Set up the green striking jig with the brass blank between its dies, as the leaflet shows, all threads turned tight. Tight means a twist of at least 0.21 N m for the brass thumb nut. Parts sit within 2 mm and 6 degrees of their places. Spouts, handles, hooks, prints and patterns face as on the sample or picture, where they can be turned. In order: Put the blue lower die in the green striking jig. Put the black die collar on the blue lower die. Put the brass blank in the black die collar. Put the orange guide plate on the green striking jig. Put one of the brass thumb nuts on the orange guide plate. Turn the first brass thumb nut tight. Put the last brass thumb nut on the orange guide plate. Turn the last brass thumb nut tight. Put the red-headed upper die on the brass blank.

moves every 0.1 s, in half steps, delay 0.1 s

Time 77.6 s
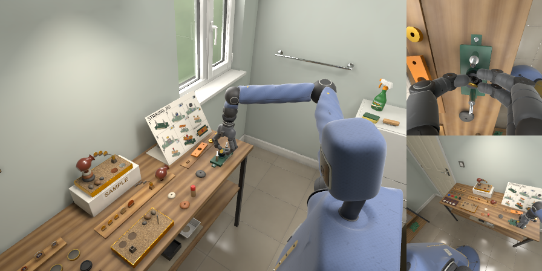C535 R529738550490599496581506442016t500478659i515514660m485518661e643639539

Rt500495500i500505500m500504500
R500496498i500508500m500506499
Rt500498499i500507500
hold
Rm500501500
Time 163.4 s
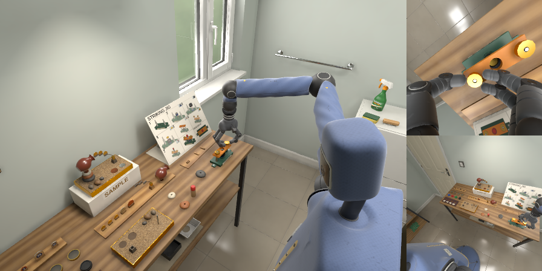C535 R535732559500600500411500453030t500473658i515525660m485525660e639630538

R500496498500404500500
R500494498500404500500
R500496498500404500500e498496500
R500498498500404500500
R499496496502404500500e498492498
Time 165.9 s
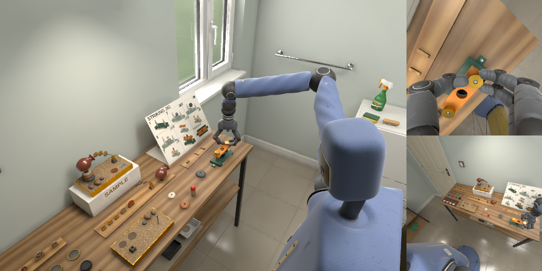C535 R534732559499600500598501479017t500479657i515518659m485520659e638624536

R502494498500598500500t500511495i500491497m500490496
R502494498500598500500t500511495e501514504
R502494498500598500500m500490496
R502494498500596500500e498508502
R502496498500596500500
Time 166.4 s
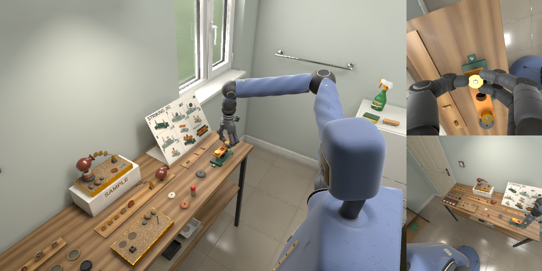C535 R534732559500600500542500409016t500480658i515518659m485519659e638626537

R502496498500596500500
R502496498500596500500t500509495i500492496m500492496e500508502
R499496496500594500500t500509496
R499496496500592500500m500492497
R499496496500594500500t500509496i500493497e498508502
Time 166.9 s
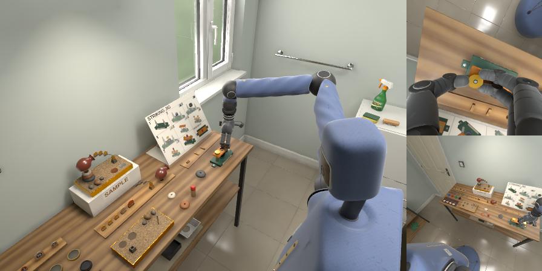C535 R535732559500600500456500410016t500479658i515518659m485519659e639629537

R499496496500594500500
R499496496500594500500
R499496496500594500500t500509496m500493497e498510502
R500496498500592500500
R498496498500594500500
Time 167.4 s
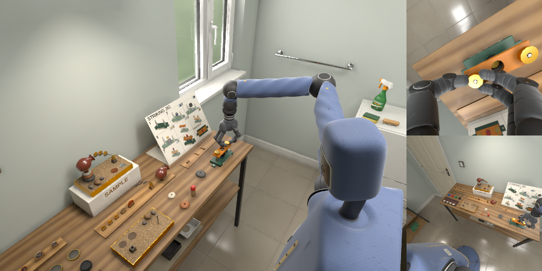C535 R535732559500600500403500477017t500479658i515518659m485518660e640631538

R498496498500594500500t500508496e496506503
R498496498500594500500i500494497m500494497
R498496498500594500500
R498496498500592500500e500508502
R498496498500580500500
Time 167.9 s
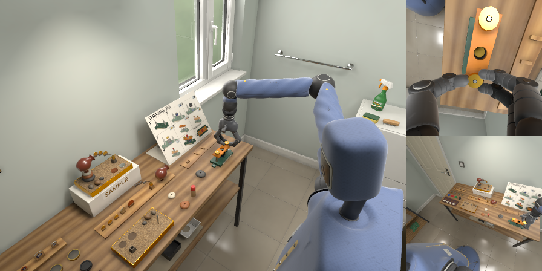C535 R535732558500600500421500561017t500479658i515518659m485518660e639633538

R498496498500560500500
R500496498498532500500
R500496498500512500500
hold
hold
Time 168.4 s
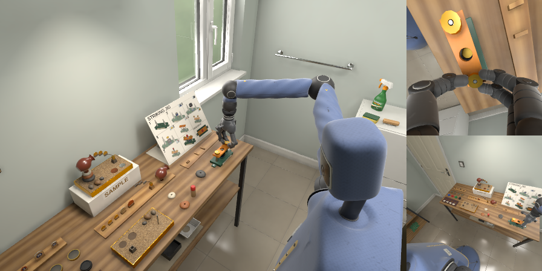C535 R535732558500600500449500586017t500479658i515517659m485518659e639633539

Rt500507497i500495498m500495498
R500496500500496502500t500502499i500498499m500498499
R500494500500488502500t500499500i500501500m500501500e498494498
R500494498500480500500t500498500i500502500m500502500
R500494498500464500500t500497500i500504500m500504500
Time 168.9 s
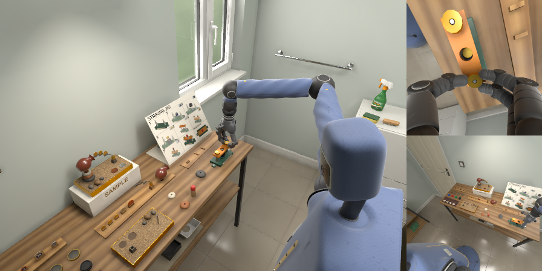C535 R534732558500600500443499582020t500476659i515519660m485519660e639632538

R500496498500446500500t500496500i500504500m500505500
R502496498500428500500t500496500i500505500m500506500
R502494498500414500500i500504500m500504500e496492499
R502494498500408500500t500499500
R500494498500406500500t500501500
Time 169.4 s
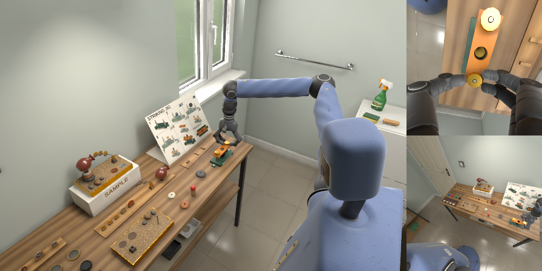C535 R535731559499600500404500526031t500472659i515525659m485526660e640631538

R500498500500406500500e498498500
R500498500502406500500
R500496498502406500500e498492498
R501496496500406500500
R500494498500406500500
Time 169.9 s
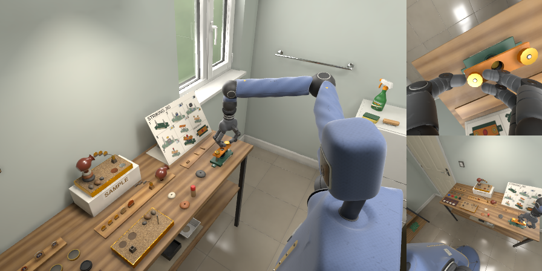C535 R535732559500600500418500442030t500473659i515525660m485526660e639630538

R500496498500406500500i500501501e496496501
R500498498500406500500
R500496498502406500500e496490499
R500496498502406500500
R499494496500406500500e496492499
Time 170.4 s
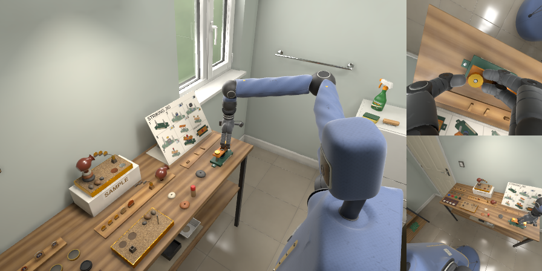C535 R534731559500600500493500400030t500473659i515526660m485526660e638627537

R499498496500406500500
R500496498500406502500e498494498
R500496498500406500500
R499496496502406500500
R499498496500406500500e496492499
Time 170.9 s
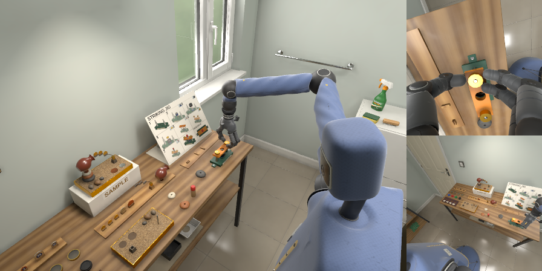C535 R534731559500600500573500432030t500473659i515526660m485526660e638625537

R501498496500404500500
R499496496500404502500e500494498
R499498496500402502500
R501498496502402500500e498492498
R501498496502408500500t500506500i500494500m500494500
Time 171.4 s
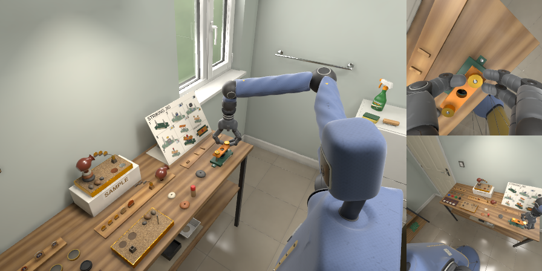C535 R534732559500600500599500517030t500473659i515526660m485526660e637622536

R499496496500424500500t500505500i500495500m500495500
R502498498500446500500t500505498i500496498m500496499e496494499
R502498498500472500500t500498500i500496500m500496500
R502496498500498500500i500495500m500500501
R502496498500526500500
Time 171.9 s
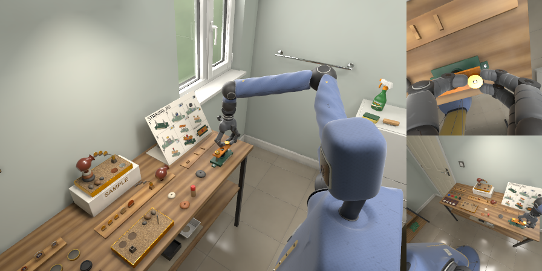C535 R534732559500600500584500555022t500476658i515519660m485521660e637620535

R500496498500552500500t500501500i500499500m500499500
R500498498500576500500t500508497i500496497m500494497
R500498498500592500500t500514494i500491495m500489495e501512504
R500496498500598500500t500517491i500488493m500486493
R500494498500598500500t500515492
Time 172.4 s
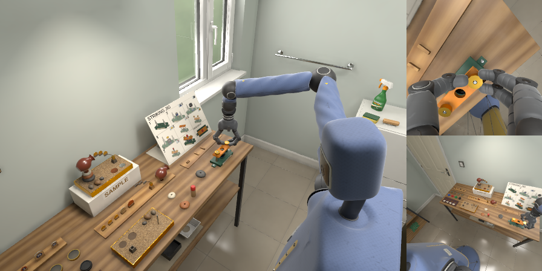C535 R534732559500600500599500487016t500479658i515516659m485519659e637623536

R502494498500596500500t500515492i500487494m500485494e498510502
R502494498500596500500
R499494496502596500500
R500494498500594500500t500515491m500486493e498508502
R500494498500592500500
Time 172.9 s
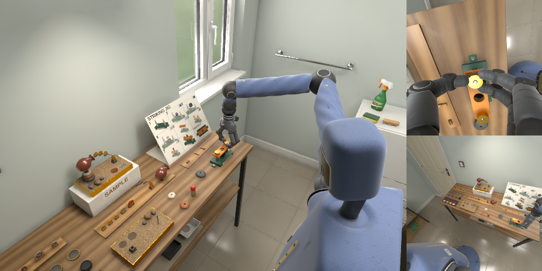C535 R534732559499600500551500414015t500479658i515516659m485519660e638626537

R499494496500594500500
R500496498500594500500e501514504
R500494498500594500500
R498494498502594500500e496508503
R498494498500594500500
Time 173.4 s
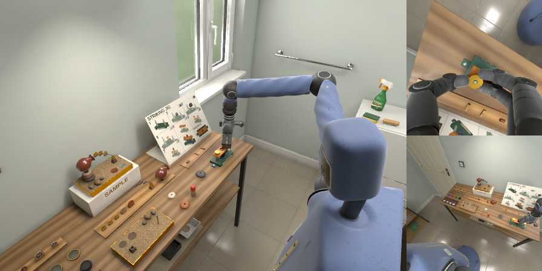C535 R535732559499600500466500406015t500479658i515516659m485518660e639629537

R498494498500594500500e496508503
R498494498500594500500
R498494498500594498500e494506503
R498494498500594500500
R498494498500594500500e498508502
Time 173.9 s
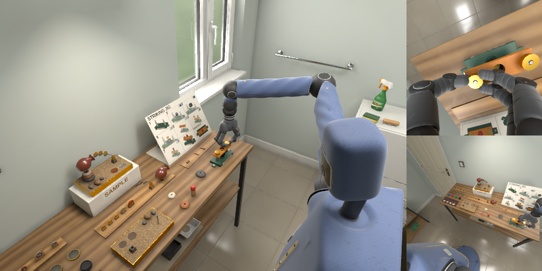C535 R535732559500600500406500466015t500479658i515516659m485518660e640631538

R498494500500596500500
R498494500500596500500e492502501
R498494500500596500500
R498494500500588500500
R501494504500574500500t500516491i500491495m500484492
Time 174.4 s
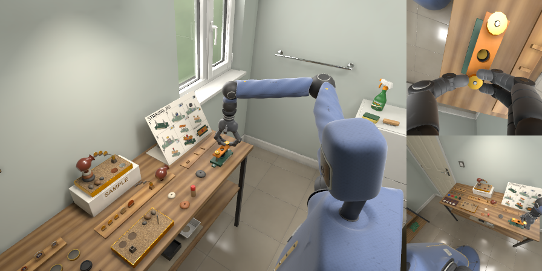C535 R534732558500600501412499548014t500479658i515511658m485520660e639632538

R503494506498552500500i500495496m500483491e498500500
R505494505498526500500i500495495m500483492
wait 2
Rt500513493i500496496m500486494
Rt500505498i500498499m500494498
Rt500499500i500501500m500500501
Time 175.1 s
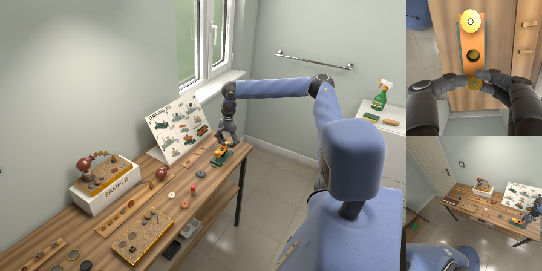C535 R534732557500600501426500567016t500478658i515509659m485522661e639632538

Rt500498500i500502500m500501500
Rt500497499i500503499m500502499
Rt500496500i500505499m500504499
Rt500494501i500515500m500506499
Rt500495501i500515501m500503500
Rt500499500i500514501m500499500
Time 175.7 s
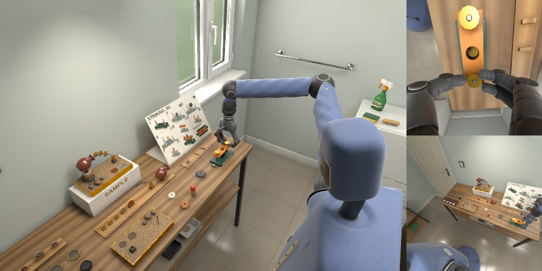C535 R535732559500600500427500568031t500471659i515522659m485528660e639632538

Rt500502500i500506501m500498500
Ri500500501
R500496498i500497500
Ri500497500
R502488498
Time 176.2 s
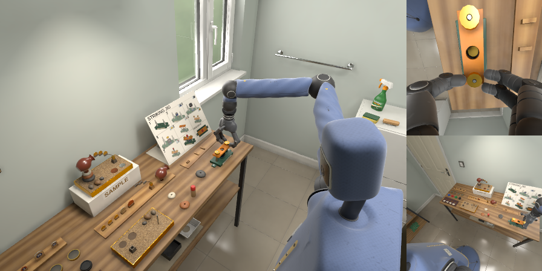C535 R534732559500600500426500568031t500473659i515526660m485526660e639632538

R501476496
R494460485505494503500e505484495
R483448472509488507500t500498500i500502500m500502500e511476492
R469450444520480511500e513478492
R454460418529472514500
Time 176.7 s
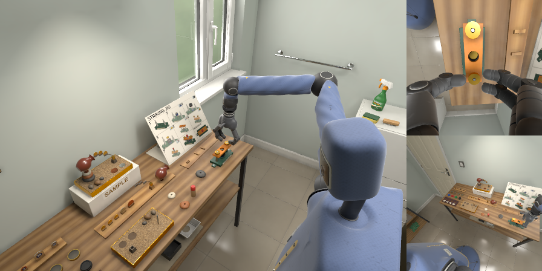C535 R531722553495600508421491561033t500472659i515527660m485527660e642627537

R441474400531462513500
R436484391528454512500e474482500
R433492389519448505500e453472499
R435494389512444496500e435466500
R435498389507442493500e423466498
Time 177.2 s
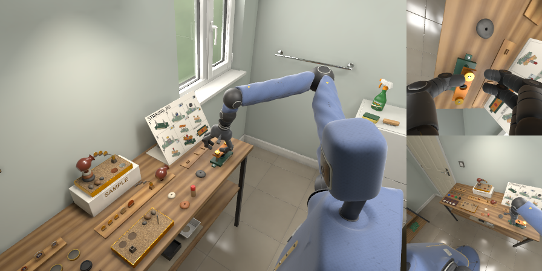C535 R513718525481595524405476518034t500471659i515528660m485528660e630619536

R435502389503444493500e420468495
R435510389503448493500e412474494
R436518391503454493500e401480492
R438526392505460495500e395484489
R441528396508464497500e390484483
